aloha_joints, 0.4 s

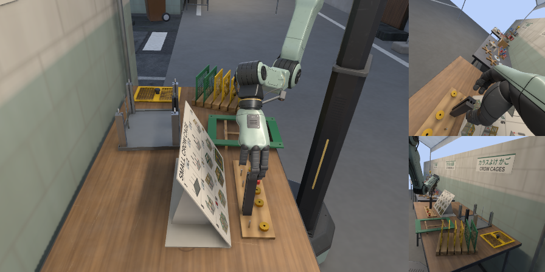R joints -86 22 92 19 -82 -30, 37 609 205, 0 -1 -100, -49 87 -1, 56, tips 20 19 149, 31 93 150, 8 94 150, -13 48 79. Torso joints 744. Base. Camera -148 1260 737, 40 -74 -55, -87 -49 3
[-1.507, 0.378, 1.601, 0.332, -1.428, -0.527, 0.49, 0.020, 0.019, 0.149, 0.031, 0.093, 0.150, 0.008, 0.094, 0.150, -0.013, 0.048, 0.079, 0.744, 0.000, 0.000, 0.000]

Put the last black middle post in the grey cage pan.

[-1.507, 0.375, 1.595, 0.335, -1.416, -0.529, 0.49, 0.020, 0.019, 0.149, 0.031, 0.093, 0.150, 0.008, 0.094, 0.150, -0.013, 0.048, 0.080, 0.744, 0.000, 0.000, 0.000]
